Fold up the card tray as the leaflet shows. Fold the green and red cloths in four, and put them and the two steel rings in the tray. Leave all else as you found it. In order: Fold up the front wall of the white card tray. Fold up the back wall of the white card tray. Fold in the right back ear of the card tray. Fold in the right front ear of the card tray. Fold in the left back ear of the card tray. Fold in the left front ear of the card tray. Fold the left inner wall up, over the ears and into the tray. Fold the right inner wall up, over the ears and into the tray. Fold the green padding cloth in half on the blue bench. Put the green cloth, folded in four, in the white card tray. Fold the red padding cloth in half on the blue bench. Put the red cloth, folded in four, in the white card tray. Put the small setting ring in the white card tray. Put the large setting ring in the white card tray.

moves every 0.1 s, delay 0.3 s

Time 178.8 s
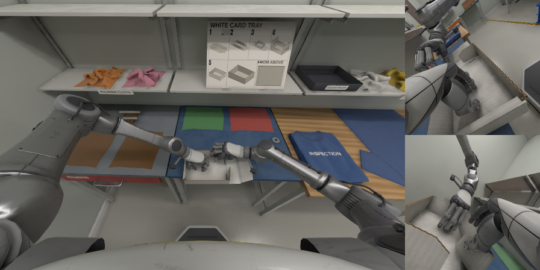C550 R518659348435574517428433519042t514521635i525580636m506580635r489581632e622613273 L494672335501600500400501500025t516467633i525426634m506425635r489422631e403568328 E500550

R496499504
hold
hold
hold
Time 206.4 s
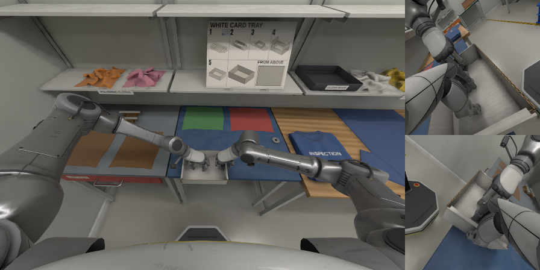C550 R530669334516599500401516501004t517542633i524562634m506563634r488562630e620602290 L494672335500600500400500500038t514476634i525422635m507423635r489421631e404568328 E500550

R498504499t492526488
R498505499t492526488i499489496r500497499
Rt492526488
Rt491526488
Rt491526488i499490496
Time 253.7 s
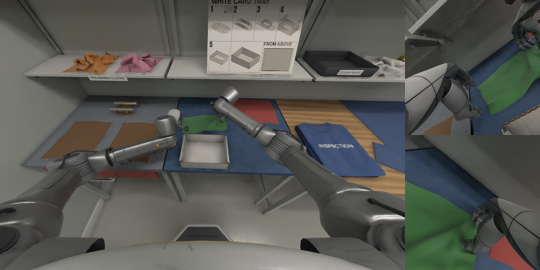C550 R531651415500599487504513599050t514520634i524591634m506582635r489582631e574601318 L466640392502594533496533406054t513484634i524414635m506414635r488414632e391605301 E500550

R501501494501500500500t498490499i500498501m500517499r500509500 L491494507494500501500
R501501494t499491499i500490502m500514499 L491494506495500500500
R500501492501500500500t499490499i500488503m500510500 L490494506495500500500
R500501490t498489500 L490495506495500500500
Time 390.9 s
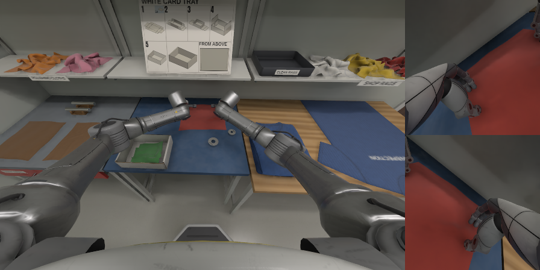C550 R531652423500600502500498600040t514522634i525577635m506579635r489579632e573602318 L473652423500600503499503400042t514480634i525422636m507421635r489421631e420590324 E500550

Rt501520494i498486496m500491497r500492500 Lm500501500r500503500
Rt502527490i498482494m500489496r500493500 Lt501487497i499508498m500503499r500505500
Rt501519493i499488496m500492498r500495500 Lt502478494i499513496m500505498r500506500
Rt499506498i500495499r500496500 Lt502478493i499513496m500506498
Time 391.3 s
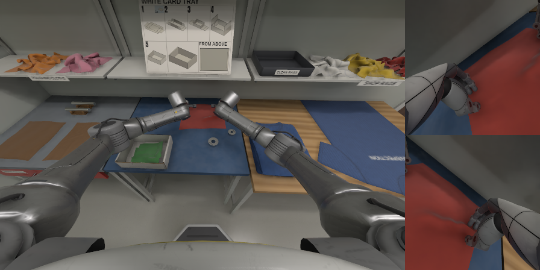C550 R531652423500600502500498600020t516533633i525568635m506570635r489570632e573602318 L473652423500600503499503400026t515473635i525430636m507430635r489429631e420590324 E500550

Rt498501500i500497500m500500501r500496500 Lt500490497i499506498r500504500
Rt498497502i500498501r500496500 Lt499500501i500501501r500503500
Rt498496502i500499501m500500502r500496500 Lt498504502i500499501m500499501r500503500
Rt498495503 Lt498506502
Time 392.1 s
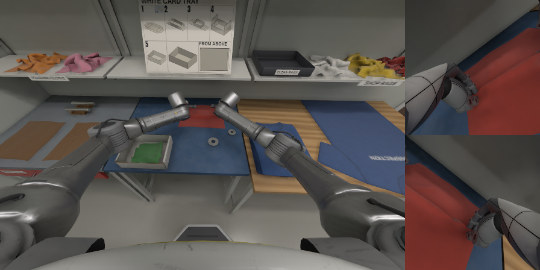C550 R531652423500600503500497600003t517540633i524559634m506561635r489558632e574602317 L473653423500600503499503400005t517459632i524440634m507435634r489439632e419591324 E500550

Ri501501501
Lt499503502
Rt500504499i500498499m500498500r500499500 Lt500498500i500501500
Rt501514496i498491497m500495499 Lt501488496i499507498m500504499
R500501499t502525490i497485494m500492497 L500501499t502476490i498514494m499508497r500501500
Rt503526488i497485493m500492496r500499500 Lt503474489i498515494m499509497
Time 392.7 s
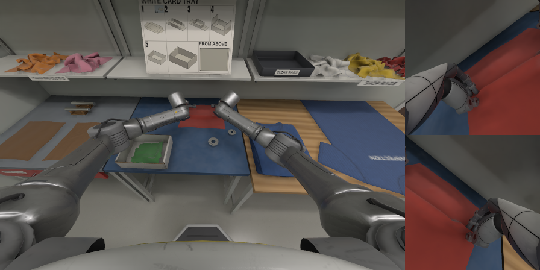C550 R531652423500600503500497600006t517538634i525560635m506560635r489556632e574602317 L473653423500600503499503400009t517462633i524439635m507435635r489441632e419591324 E500550

Rt503526488i498485493m499492496r500498500 Lt502477490
Rt503526488i498484493 Lt502478490i498515494r500502500
Rt503526488 Lt502477489i498516494m500504499r500503500
Rt503525488r500499499 Lt502477489
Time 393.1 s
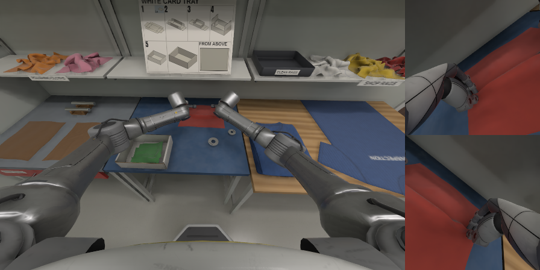C550 R531653423500600503500497600000t517543632i523557634m507557634r489555632e574602317 L473653423500600503499503400000t518455632i524442634m506443632r489441632e419591324 E500550

Rt503526488i498483493m500492497r500499500 Lt502476489i497516493
Rt503526488r500499500 Lt502476489i495516493m500505498r500502500
Rt503526488r500499500 Lt502476489
Rt503526487m500491496 Lt502476489i496517493m500506498
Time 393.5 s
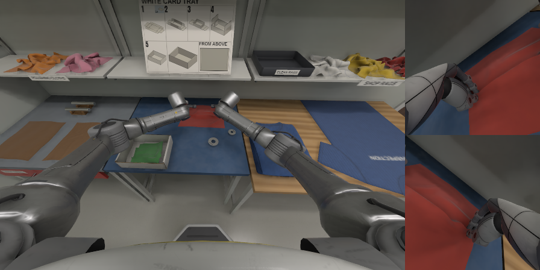C550 R531653423500600503500497600000t518544632i523557635m506556634r489553631e574602317 L473653423501600503499503400000t518454632i526443635m506443633r489444632e419591324 E500550

Rt503526488r500499500 Lt502476488i499518492
Rt503526488 Lt502476488i499519492r500501500
Rt503526488i492486494 Lt502475488m500506497
Rt503527488 Lt502475488
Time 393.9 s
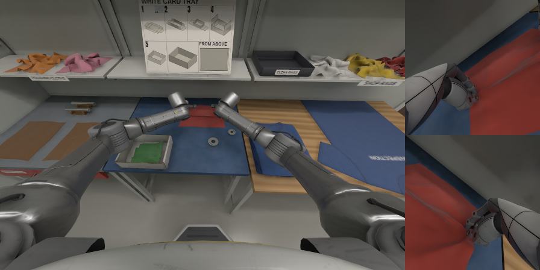C550 R531653423500600503500497600000t518545632i530553634m506556634r489552631e573602317 L473653423501600503499503400000t518454632i523442635m506443634r489446632e419591324 E500550

Rt503527487 Lt503475488m500507497r500501500
Rt503527487m499490496 Lt503475488
Rt503528486i491485493 Lt503475488
Rt503528486 Lt503474487r500501500
Rt503528486 Lt503474487
Rt503528486m500490495 Lt503474487
Rt503528486 Lt503474487
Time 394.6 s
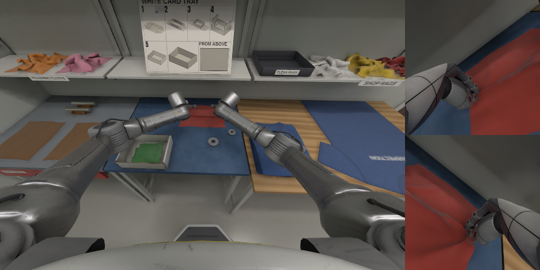C550 R531652423500600503500497600000t518544633i529553635m506555635r489551632e574602317 L473653423501600503499503400000t518453632i528444635m506443634r489448632e419591324 E500550

Rt503528486 Lt503474487
Rt503528486 Lt503474487
R500500498t503529486 Lt503474487
R500497498502500500500t503529486 L500497498501500501500t503474487
R500493497504500500500t503529486 L500493497503500500500t503474487
R501490497505500500500t503529486 L500490497505500500500t503474487
R501489496505501500500t503529486e507500498 L500488497506500500500t503474487
R501489497505500500500t503529486i491485493 L500489497505500500500t503474487
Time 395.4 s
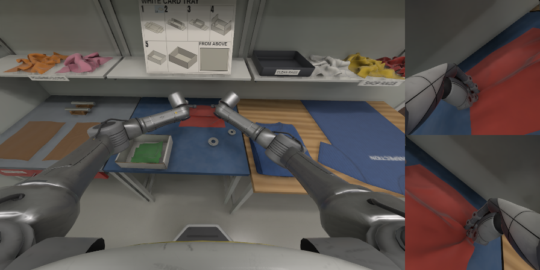C550 R531652422500600504500496600000t518545633i529553635m507555635r489551632e574602317 L473652422500600504499504400000t518453632i528443635m506443634r489448632e419591324 E500550

R500489498505500500500t503529486 L500490497505500500500t503474487
R500490498505500500500t503529486 L500490498505500500500t503474487
R500490497505500500500t503529486 L500490498505500500500t503474487
R501493497t503529486m499489495 L500493498t503474487
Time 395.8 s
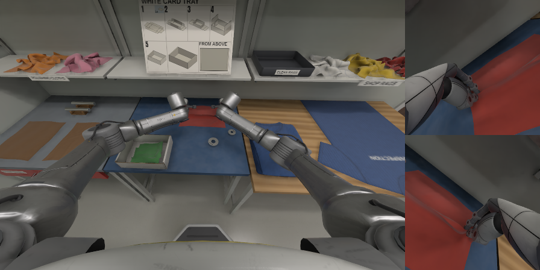C550 R531648422500599512500488599000t518545633i529553635m507555635r489551632e578604315 L473648422500599512499512401000t518453632i528443635m506443634r489448632e415592322 E500550

Rt503529486 Lt503474487
Rt503529486 Lt503474487
Rt503530486i491484493 L500499499t503474487
Rt503530486 Lt503474487
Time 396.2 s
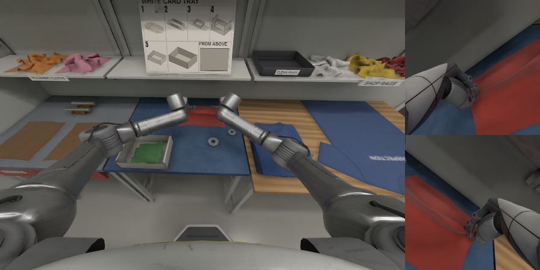C550 R532644421501598517500483598000t518545633i529553635m508555636r489551632e580605313 L473645422500598517499517402000t518453632i528443635m506443634r489448632e413592321 E500550

Rt503530485 Lt503474487
Rt504531485i492481491m497488494 L500498498t503474487
Rt504531485 Lt503474487e502497502
Rt504531485 Lt503474487
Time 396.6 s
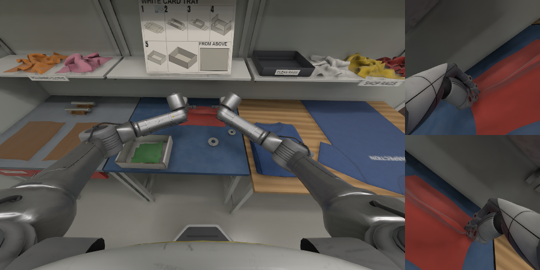C550 R532645421501599517500483599000t518545634i527554636m508555636r489551632e580605313 L473645422500598517499517402000t518453632i528443635m506443634r489448632e413592321 E500550

Rt504530485 Lt503474487
R500499499t504530485 Lt503474487
Rt504530485 Lt503474487
R500496499502500500500t504530485 L500496498502500500500t503474487
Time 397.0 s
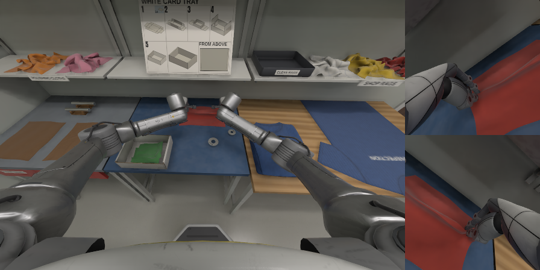C550 R532645421501599517501483599000t518545634i527554636m503553635r489551631e580605313 L473645422500598517499517402000t518453632i528443635m506443634r489448632e413592321 E500550

R500490497505500500500t504530485 L499490497505500500500t503474487
R500486496507500500500t504530485 L498486496507500500500t503474487
R499484495508500500500t504530485 L499484495507500500500t503474487
R498485495507500500500t504530485 L499484496508500500500t503474487
R498485496507500500500t504530485 L498484497508500500500t503474487
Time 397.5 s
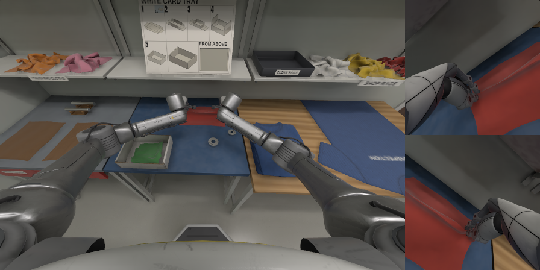C550 R531642421501598522501478598000t518545634i527554636m503553635r489551631e581606312 L472642421500598522499522402000t518453632i528443635m506443634r489448632e411592320 E500550

R498485497508500500500t504530485 L498485497508500500500t503474487
R498485498508500500500t504530485 L498485497508500500500t503474487e494501497
R498485498508500500500t504530485 L498485497507500500500t503474487
R497484499508499501500t504530485 L497485498507500500500t503474487
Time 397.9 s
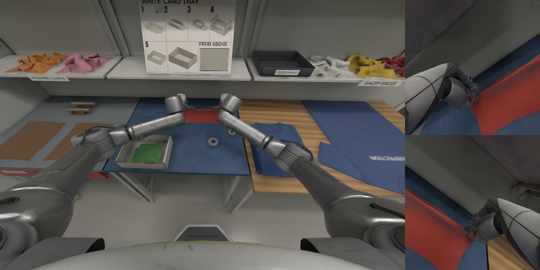C550 R531636420501595532501468595000t518545634i527554636m503553635r489551631e583608310 L472635421500595533499533405000t518453632i528443635m506443634r489448632e407594318 E500550

R497485499508499500500t504530485 L497485500508500500500t503474487
R497486500507500500500t504531485 L497486500508500500500t503474487m500508496
R497487502507500500500t504531485 L497487502508500500500t503474487
R497488507508500500500t504531485 L497488507508500500500t503474487i493518492
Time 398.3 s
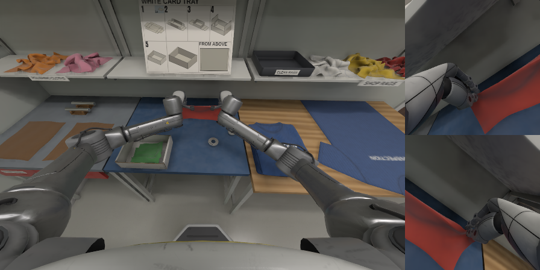C550 R530629421500590543500457590000t518545634i527554636m503553635r489551631e584610308 L470629421500590543499543410000t518453632i528443635m506443634r489448632e404594317 E500550

R497490510508500500500t504531485 L497489511508500500500t503474487
R497491513508500500500t504531485e493497505 L497491513508500500500t503474487
R497493511507500500500t504531485 L497494511506500500500t503474487i491516493
R499496505t504531485 L499496505t503474487r500501500
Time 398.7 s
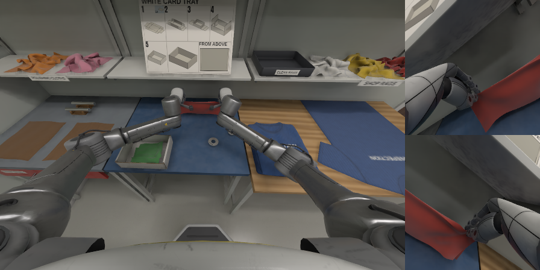C550 R528624424501585553500447585000t518545634i527554636m503553635r489551631e583611308 L469624424500585553499553415000t518453632i529444635m507443634r489448632e403595315 E500550

Rt504531485 Lt503474487
R501498499t504531485 L500498499501500499500t503474487
Rt504531485 Lt503474487
Rt504531485 Lt503474487
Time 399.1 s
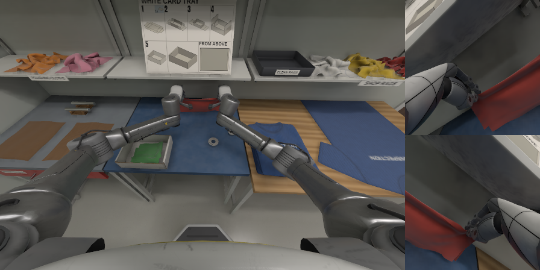C550 R527622427501581558500442581000t518545634i527554636m503553635r489551631e581610309 L469621428500581558499558419000t518453632i529445635m507443634r489448632e405596315 E500550

Rt504531485 Lt503474487
Rt504531484 Lt503474487
Rt504531484 Lt503474487
Rt504531484 Lt503474487m499509496
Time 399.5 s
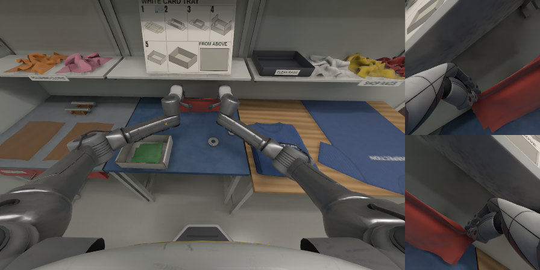C550 R527622428501581559500441581000t518545634i527554636m503553635r489551631e581610309 L469621428501581559500559419000t518453632i529445635m507443634r489449632e405596315 E500550

Rt504531485 Lt503474487
Rt504531485 Lt503473487
Rt504531485 Lt503473487
Rt504531484 Lt503473487i492517492
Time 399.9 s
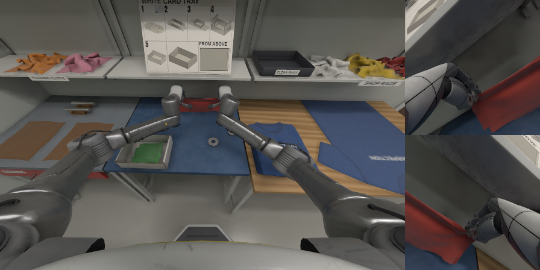C550 R527622428501581559500441581000t518545634i527554636m503553635r489551631e581610309 L469621428501581559500559419000t518453632i529445635m507443635r489449632e404596315 E500550

Rt504531484 Lt503473487
R500499496t504531484 L500499496t503473487
R501501490t504531484 L501502490t503473486i499522490e497500498
R502504485t504531485 L500503485t503473486
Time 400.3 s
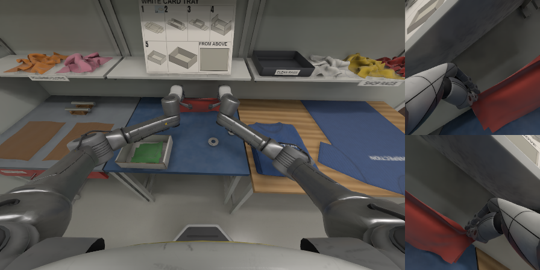C550 R527622428501581559500441581000t518545634i527554636m503553635r489551631e581610309 L468621428501581559500559419000t518453633i524443636m506443635r489449632e404596315 E500550

R502506483t504531485 L501505484t503473486
R501507484499500500500t504531484 L501507485499500500500t503473486
R501509486498500501500t504531484 L501509486498500500500t503473486m500508496
R500510487498500500500t504531484 L500509487497500500500t503473486
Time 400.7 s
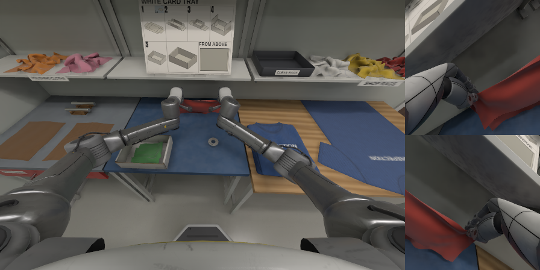C550 R528623423501581559500441581000t518545634i527554636m503553635r489551631e583612307 L468623424501581559500559419000t518453633i523442636m506445634r489449632e402597314 E500550

R501510487497500500500t504531484 L500510487t503473486
R501509487497500500500t504531485 L501510487498500501500t503473486
R501509487497500500500t504531485 L501509487497500501500t503473486
R501510486497500500500t504531484 L500508487497500500500t503473486e497501498
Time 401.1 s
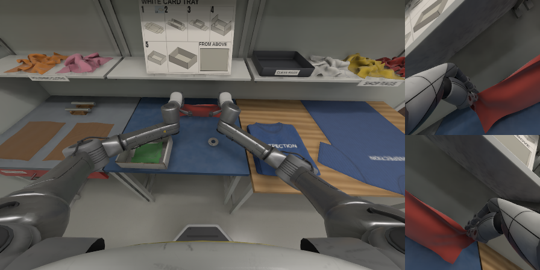C550 R528627418501582557501443582000t518545634i527554636m503553635r489551631e584615303 L469627419501582557500557418000t518453633i523442636m506444634r489449632e401600311 E500550

R500509486497500500500t504531484 L500509486497500500500t503473486
R501509487497500500500t504531484e505502496 L500510486496500500500t503473486
R501509487497500500500t504531485 L501510486496500500500t503473486
R501509487496500500500t504531485 L501509487496500500500t503473486
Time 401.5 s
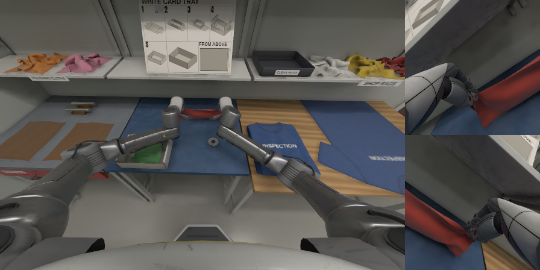C550 R528632412500585553501447585000t518545634i527554636m503553635r489551631e586618299 L469631413500584554499554416000t518453633i523442636m506444634r489449632e399601309 E500550

R501509486495500500500t504531484 L501508487496500500500t503473486
R501509486495500500500t504531484 L501509487495500500500t503473486
R500509487495500500500t504531484 L500509487494499500500t503473486
R500509487495500500500t504531485 L500509487494500500500t503473486
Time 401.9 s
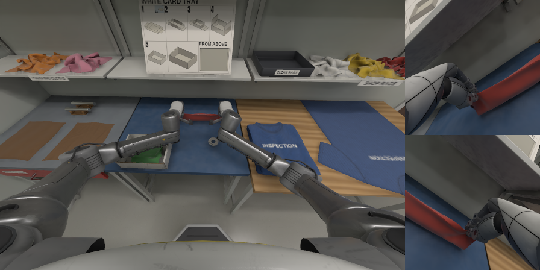C550 R528636407500588548501452588000t518545634i527554636m503553635r489551631e588619297 L469636407501587549499549413000t518453633i523442636m506444635r489449632e398603307 E500550

R501508487495500500500t504531485 L500509487495500500500t503473486
R501508487494500500500t504531484 L501509487495500500500t503473486e499499500
R501508488494500500500t504530484 L501508488494500500500t503473486
R501509489494500500500t504530484 L500507489494500501500t503473486
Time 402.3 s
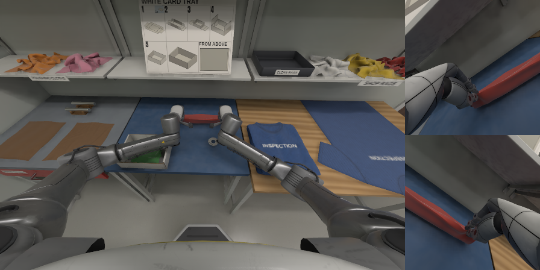C550 R528641401500591542501458591000t518545634i527554636m503553635r489551631e589621295 L469641402501591541499541409000t518453633i523442636m506444635r489449632e397604305 E500550

R501508489494500500500t504530485 L501507488494500501500t503473486
R501507489493500499500t504531485 L501508488493500500500t503473486
R501507489493500499500t504531485e503497503 L500508489493500500500t503473486
R500508489494500500500t504530485 L500508489494500500500t503473487
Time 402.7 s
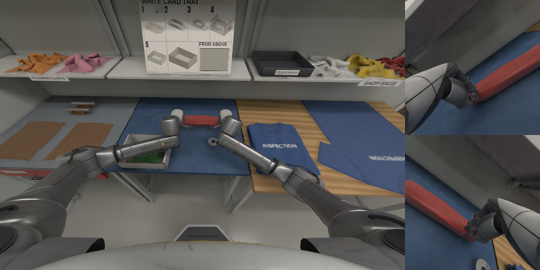C550 R528644397500594535501465594000t518545634i527554636m503553635r489551631e590622293 L469644397500594535499535406000t518453633i523442636m506444635r489449632e396604305 E500550

R501509488494500500500t504530485 L501508489494500500500t503473487
R501508489494500500500t504530485 L501508490494500500500t503473487
Rt504530485 Lt503473486
R500501498t504530485 L500501497t503473486
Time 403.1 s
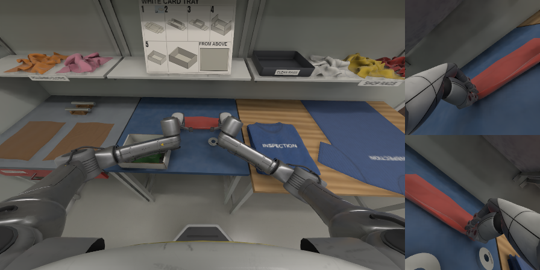C550 R529649391500597525501475597000t518546634i527555636m503553635r489551631e591621293 L469649391500597525499525403000t518453633i524442637m506444635r489449632e395604304 E500550

Rt504530485 L500499499t503473486
R500499499t504530485 Lt503473486
Rt504530485 Lt503473486
Rt504530485 Lt503473487i497523490
